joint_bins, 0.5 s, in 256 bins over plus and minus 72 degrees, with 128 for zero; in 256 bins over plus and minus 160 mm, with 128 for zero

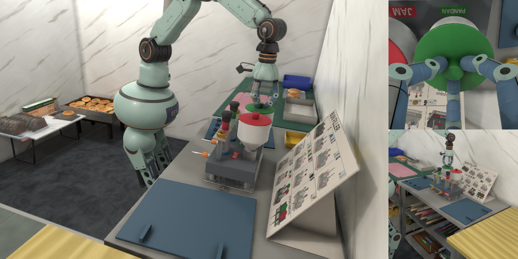R joints 23 34 80 2 61 -83, 533 -225 248, 1 -1 -100, 51 86 0, 20, tips 0 -17 146, 16 10 146, -16 9 146. Torso joints 313. Base. Camera 605 -1171 543, -29 86 -41, 94 34 5

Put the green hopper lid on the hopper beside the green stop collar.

132 118 131 128 135 125 98 128 113 128 141 135 128 115 135 128 128 128 128 128
